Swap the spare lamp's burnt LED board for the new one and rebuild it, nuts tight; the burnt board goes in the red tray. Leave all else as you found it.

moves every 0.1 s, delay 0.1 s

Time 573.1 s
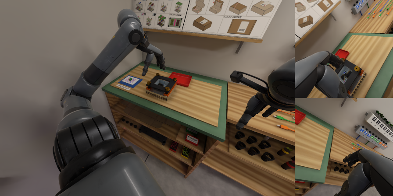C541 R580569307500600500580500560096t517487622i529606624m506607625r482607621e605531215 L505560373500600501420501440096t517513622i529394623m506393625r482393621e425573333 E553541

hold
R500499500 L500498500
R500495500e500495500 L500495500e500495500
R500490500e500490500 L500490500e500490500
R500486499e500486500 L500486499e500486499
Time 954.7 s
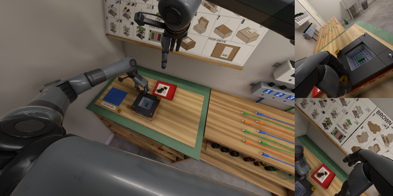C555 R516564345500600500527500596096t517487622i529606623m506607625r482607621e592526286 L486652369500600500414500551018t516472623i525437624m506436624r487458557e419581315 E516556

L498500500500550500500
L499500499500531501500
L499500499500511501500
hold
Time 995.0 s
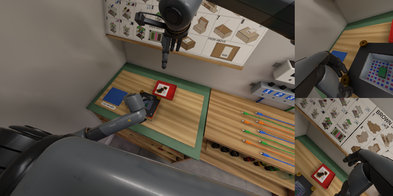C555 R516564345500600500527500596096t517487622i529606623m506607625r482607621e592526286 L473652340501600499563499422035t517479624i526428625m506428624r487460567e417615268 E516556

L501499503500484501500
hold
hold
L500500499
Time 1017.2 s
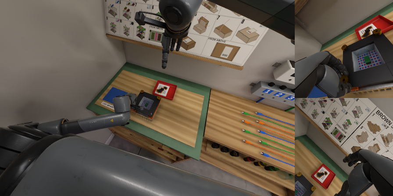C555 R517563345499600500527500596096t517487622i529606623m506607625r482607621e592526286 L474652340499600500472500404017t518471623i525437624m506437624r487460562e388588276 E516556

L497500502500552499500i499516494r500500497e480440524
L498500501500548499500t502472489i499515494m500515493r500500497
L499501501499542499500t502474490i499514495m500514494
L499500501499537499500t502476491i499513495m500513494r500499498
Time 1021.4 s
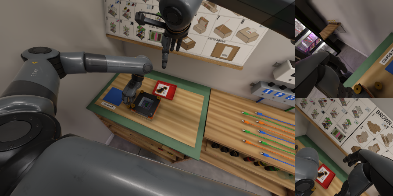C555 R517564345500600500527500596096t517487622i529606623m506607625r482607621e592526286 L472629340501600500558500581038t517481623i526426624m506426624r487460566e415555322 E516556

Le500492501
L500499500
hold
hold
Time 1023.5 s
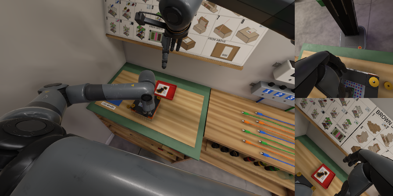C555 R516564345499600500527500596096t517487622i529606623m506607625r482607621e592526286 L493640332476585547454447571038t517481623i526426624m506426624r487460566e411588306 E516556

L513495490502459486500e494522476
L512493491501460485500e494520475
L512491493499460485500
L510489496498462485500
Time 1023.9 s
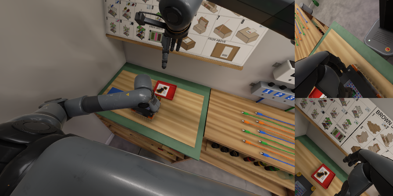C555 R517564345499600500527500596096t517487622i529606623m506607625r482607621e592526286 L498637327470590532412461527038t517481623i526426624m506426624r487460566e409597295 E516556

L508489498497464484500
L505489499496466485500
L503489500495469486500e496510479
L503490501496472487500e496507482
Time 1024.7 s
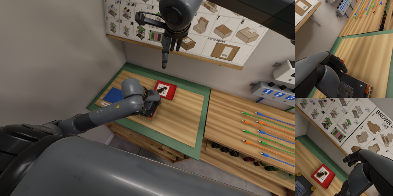C555 R517564345499600500527500596096t517487622i529606623m506607625r482607621e592527286 L503629326494600502416496446038t517481623i526426624m506426624r487460566e406605278 E516556

L500496501498492496500e500502494
L500498501499496498500e499501496
L500500500500499499500
hold
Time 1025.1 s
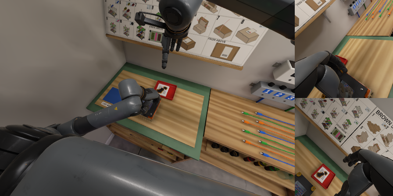C555 R517564345500600500527500596096t517487622i529606623m506607625r482607621e592526286 L503627327500600500422500437038t517481623i526426624m506426624r487460566e406606276 E516556

hold
hold
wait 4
L490504504500496500500
L479509510500491500500
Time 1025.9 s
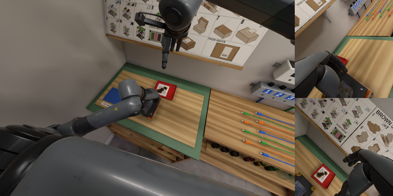C555 R516564345500600500527500596096t517487622i529606623m506607625r482607621e592526286 L502628327500600500422500437038t517481623i526426624m506426624r487460566e405606275 E516556

L469514516500487500500
L462518520500484500500
L460519522500482500500
L460519522500482500500
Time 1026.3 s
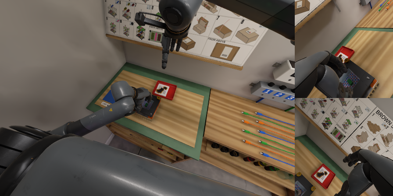C555 R517564345499600500527500596096t517487622i529606623m506607625r482607621e592527286 L488634334500600500438500422038t517481623i526426624m506426624r487460566e399604265 E516556

L459519523501482501500
L460520522501483501500
L465525519500485500500
L470532516500487500500
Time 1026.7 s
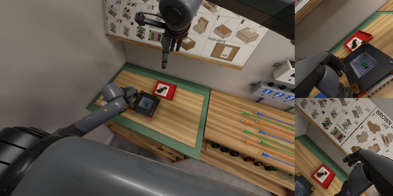C555 R517564345499600500527500596096t517487622i529606623m506607625r482607621e592527286 L470643344500600500460500408038t517481623i526426624m506426624r487460566e397604257 E516556

L480539511500491500500
L489543506501495501500
L495537503501497501500
L498526502
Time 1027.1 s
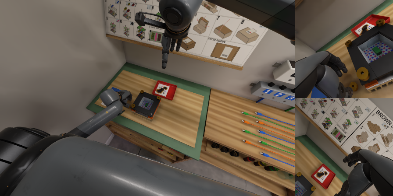C555 R517564345500600500527500596096t517487622i529606623m506607625r482607621e592526286 L462661348500600500471500404038t517481623i526426624m506426624r487460566e401607253 E516556

L499513501
L500504500
hold
hold
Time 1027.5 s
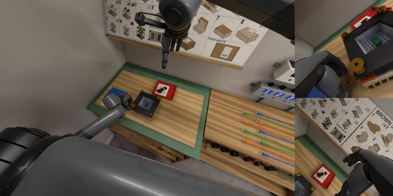C555 R517564345500600500527500596096t517487622i529606623m506607625r482607621e592526286 L461666348500600500472500404038t517481623i526426624m506426624r487460566e402608253 E516556

hold
L501500500
L502501501
L501503501499499499500
L500504500
L500505500500500500500
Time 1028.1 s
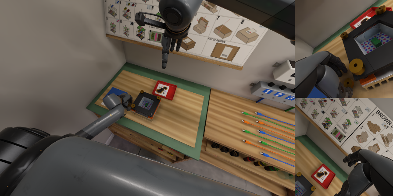C555 R517564345500600500527500596096t517487622i529606623m506607625r482607621e592526286 L462667349500600500473500404038t517481623i526426624m506426624r487460566e403608253 E516556

L500505500
L500504500
L501504500
L501505500
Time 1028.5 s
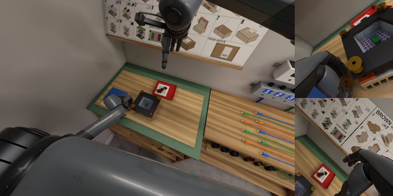C555 R517564345500600500527500596096t517487622i529606623m506607625r482607621e592527286 L462669349500600500473500404038t517481623i526426624m506426624r487460566e404609253 E516556

L500505499
L500505499
L500505500
L500504500
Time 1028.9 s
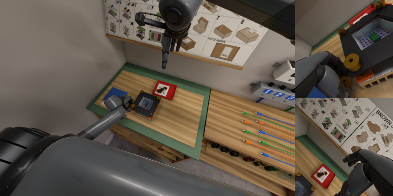C555 R517564345500600500527500596096t517487622i529606623m506607625r482607621e592526286 L462671349500600500473500404038t517481623i526426624m506426624r487460566e404609253 E516556

L500504500
hold
L500500500
hold
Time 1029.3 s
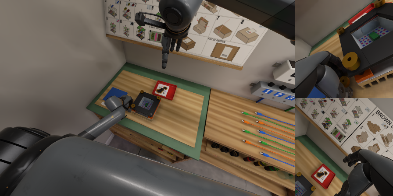C555 R517564345500600500527500596096t517487622i529606623m506607625r482607621e592527286 L462672349500600500473500404038t517481623i526426624m506426624r487460566e405610253 E516556

hold
hold
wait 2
Lt500496500i500504500m500504500
Lt500490500i499509500m500510500
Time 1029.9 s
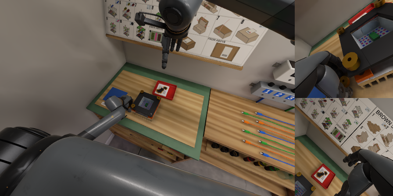C555 R517564345500600500527500596096t517487622i529606623m506607625r482607621e592527286 L462672349500600500473500404038t517481623i526426624m506426624r487460566e405610253 E516556

Lt500496500i500503500m500503500
Lt501490498i500504499m500503499r500500499
Lt502483495i499507498m500506497r500500497
L500500500t502481495i499509498m500509497
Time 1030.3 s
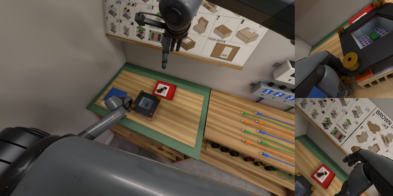C555 R517564345500600500527500596096t517487622i529606623m506607625r482607621e592527286 L462672349500600500473500404022t517472623i525433624m506432624r487460566e405610253 E516556

Lt501486496m500509497r500500497
Lr500500497
Lt501486496i499507498m500510497r500500497
Lr500500497
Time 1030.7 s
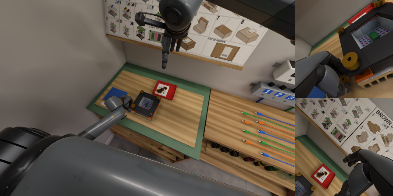C555 R517564345500600500527500596096t517487622i529606623m506607625r482607621e592526286 L462672349500600500473500404018t518469622i525435624m506433624r487460562e405610253 E516556

Lm500509497r500500497
hold
hold
L500499500r500499499
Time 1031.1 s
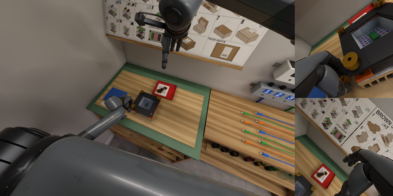C555 R517564345500600500527500596096t517487622i529606623m506607625r482607621e592526286 L462672349500600500473500404018t517470623i525436624m506434624r487460558e405610253 E516556

L500495500
L500486499
L500479499r500499499
L500475499
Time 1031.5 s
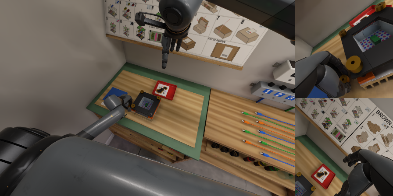C555 R517564345500600500527500596096t517487622i529606623m506607625r482607621e592526286 L462666349500600500473500404018t517470623i525436624m506434624r487458557e403609253 E516556

L501469499
L503461498500499501500
L508457495500496501500
L517461491500492500500
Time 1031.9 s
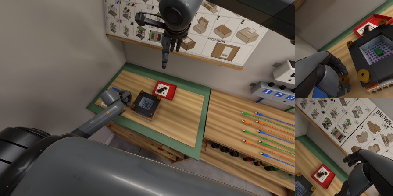C555 R517564345500600500527500596096t517487622i529606623m506607625r482607621e592526286 L464650347500600500475500403018t517470623i525436624m506434624r487458557e401607254 E516556

L527472486500488500500
L538486480500484500500
L545497477500481500500
L547501475500479500500e546520503
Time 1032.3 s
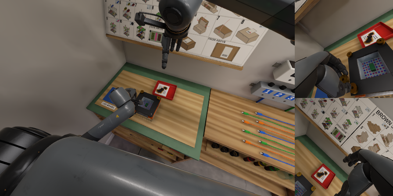C555 R517564345500600500527500596096t517487622i529606623m506607625r482607621e592526286 L479643339500600500499500400018t517470623i525436624m506434624r487458557e415615254 E516556

L546503476499479500500t500485496r500499499
L545506476499480500500
L540509479500483500500
L529513485500488500500
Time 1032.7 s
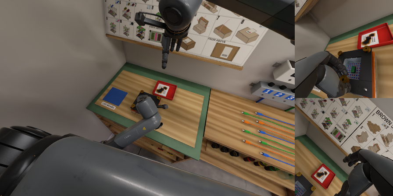C555 R516564345500600500527500596096t517487622i529606623m506607625r482607621e592526286 L499646329500600500529500404018t516470623i525436624m506434624r486457556e435621254 E516556

L517513491500493500500
L507508496
hold
hold
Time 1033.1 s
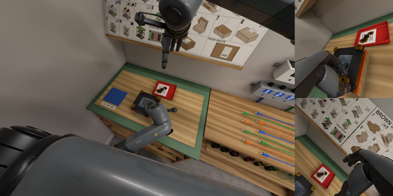C555 R516564345500600500527500596096t517487622i529606623m506607625r482607621e592526286 L503649327500600501535501406018t516470623i525436624m506434624r486457556e440622253 E516556

hold
L500500499
L501500498
L502501497
